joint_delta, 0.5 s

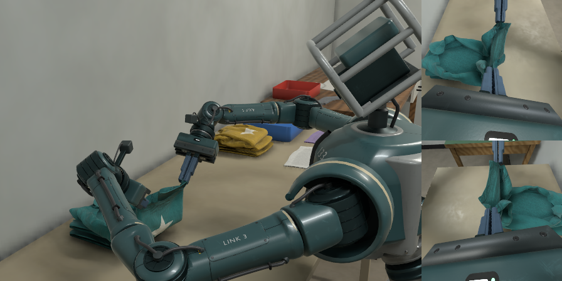R joints 90 42 -87 89 -51 59 -65, 506 -53 167, -3 77 -64, 98 15 14, 3. L joints 70 43 -56 85 113 -77 -63, 524 120 166, 1 -76 -64, -98 11 -15, 3. Torso joints 287. Base. Camera -121 1066 676, 42 -86 -30, -90 -44 0

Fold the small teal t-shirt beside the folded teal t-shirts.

R505505498495505505525499 L507500501484506487519501
